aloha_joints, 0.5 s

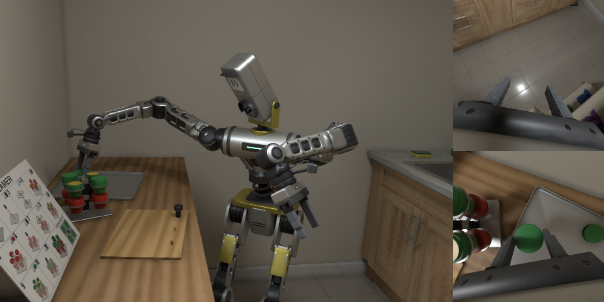R joints 29 115 -49 78 -63 59 -7, 306 -690 114, 31 -14 -94, -42 -91 0, 57. L joints 116 25 -119 68 -94 99 114, 572 298 179, 11 58 -81, 98 -19 0, 72. Torso joints 363. Base. Camera 1516 440 607, -90 -36 -24, -38 92 4
[2.023, 0.429, -2.082, 1.181, -1.646, 1.724, 1.982, 0.65, 0.509, 1.999, -0.858, 1.356, -1.095, 1.029, -0.121, 0.52, 0.363, 0.000, 0.000, 0.000]

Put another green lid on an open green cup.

[2.023, 0.429, -2.082, 1.181, -1.646, 1.724, 1.982, 0.65, 0.369, 2.185, -0.574, 1.656, -1.125, 1.087, 0.330, 0.49, 0.363, 0.000, 0.000, 0.000]
